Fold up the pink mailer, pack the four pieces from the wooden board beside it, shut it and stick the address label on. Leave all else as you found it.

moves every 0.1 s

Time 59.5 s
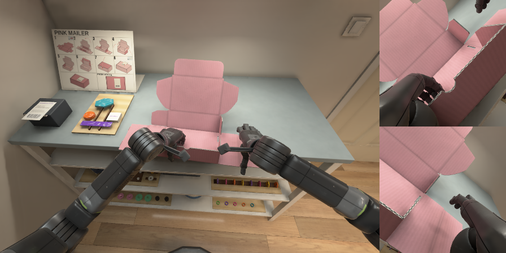C546 R548626344501599516510484598096t515464607i521629607m504630609r488630605l470625584e612601274 L490633350506599512461513409065t515495624i521414625m504416624r488419622l472417609e423621276 E502545

R527516452504489500500t500501501m500499501l500499501
R520518450506490500500t500503502i500498502m500499501e541474443
R513521450509491500500t500499500i500501500l500501499
R507525452511492500500t500503504i500496504m500496504r500496504l501498503
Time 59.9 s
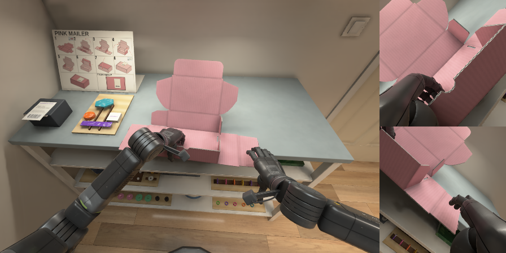C546 R557635321498596527495473596096t515466609i521628609m504628610r488629606l470624585e628592251 L490634351505599512461513409065t515495624i520414625m504415624r488419622l472417609e422621277 E502545

R504530455513493501500t500507505i500496503m500497502l501497504
R498538472514497501500t500501500i500498501m500499501r500500501l500501500
R494546492516502501500t500504502i500497502m500498501r500499501l500498502e483531475
R494538513513504501500t500513507i500491504m500494502e479535490
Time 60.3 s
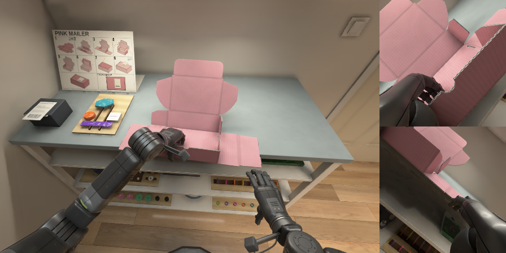C546 R556648312496590544493456589096t515470611i521624612m504626612r488626609l470622588e628594236 L489633351505599512461513409065t515495624i520414625m504415624r488419622l472417609e422621277 E502545

R498520526507503501500t500500501i500500501m500499501
R503500529503501500500t500503502i500498501m500498501
R505487522t500493496i500503499m500501501r500497502l501500500
R505476514498498499500t500497498m500501500
